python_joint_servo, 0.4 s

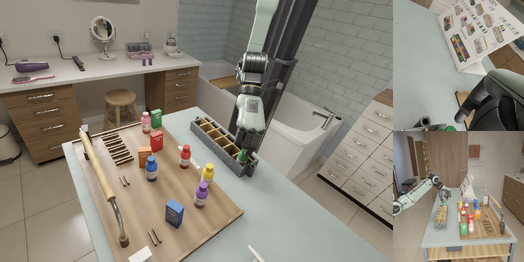R joints -34 7 113 7 -82 -9, 488 326 115, 0 1 -100, 71 70 1, 18, tips 19 30 148, 20 83 150, 8 52 90, -14 48 80. Torso joints 774. Base. Camera 966 550 527, -57 -55 -61, -75 65 12
arm.servo_j([-0.588, 0.118, 1.964, 0.126, -1.439, -0.163])
arm.gripper.move(0.018)
arm.move_thumb(0.019, 0.030, 0.148)
arm.move_index(0.020, 0.083, 0.150)
arm.move_middle(0.008, 0.052, 0.090)
arm.move_ring(-0.014, 0.048, 0.080)
torso.move(0.774)
base.move(0.000, 0.000, 0.000)

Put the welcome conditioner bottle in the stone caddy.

arm.servo_j([-0.508, 0.242, 1.847, 0.143, -1.458, -0.198])
arm.move_thumb(0.020, 0.030, 0.149)
arm.move_index(0.020, 0.082, 0.150)
arm.move_middle(0.008, 0.052, 0.089)
